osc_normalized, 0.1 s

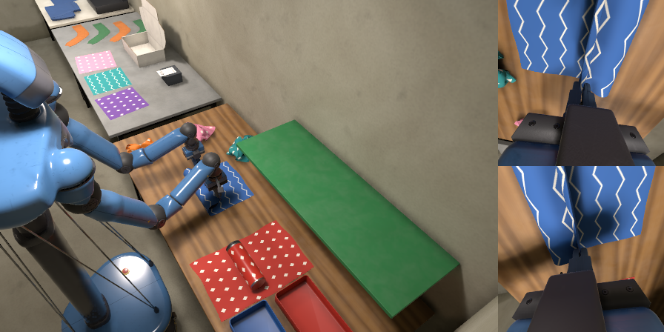R 589 -88 96, 9 1 -100, 100 -1 9, 2. L 590 135 96, 9 -1 -100, -100 1 -9, 7. Base. Camera 139 -1033 1348, 38 58 -72, 85 -53 2

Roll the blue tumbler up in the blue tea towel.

[0.019, 0.002, 0.002, -0.005, 0.006, 0.001, 0.39, 0.018, 0.001, 0.001, 0.005, 0.000, -0.001, 0.40, 0.000, 0.000, 0.000]
